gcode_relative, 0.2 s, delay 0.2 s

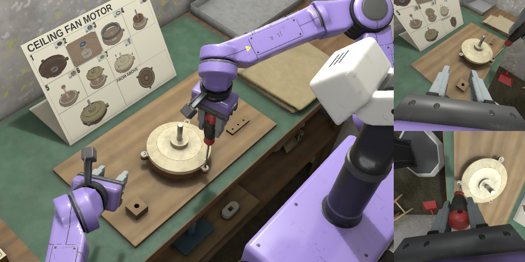R 416 -119 1040, 1 -6 -100, 98 19 0, 33. L 482 133 1027, 40 -73 -56, -88 -48 1, 42. Base. Camera -27 532 1924, 39 -53 -75, -74 -66 8

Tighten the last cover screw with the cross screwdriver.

T1 G91 G1 X-0.4 Y0.7 Z-0.1 A0.1 B-0.2 C-24.5 S0.0
